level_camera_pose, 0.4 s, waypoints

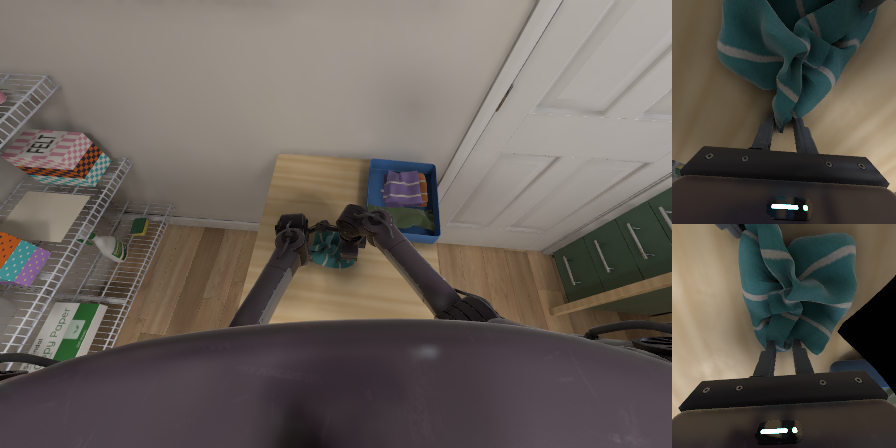R 42 800 339, 0 100 0, 9 0 100, 23. L -109 813 329, 0 100 0, 38 0 -93, 28. Base. Camera 1589, 0 87 49, 100 0 0
R511700335500600500509500600023 L473703332500600500538500407028 B500500500

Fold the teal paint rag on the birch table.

R511700335500600500509500600013 L473703332500600500538500407020
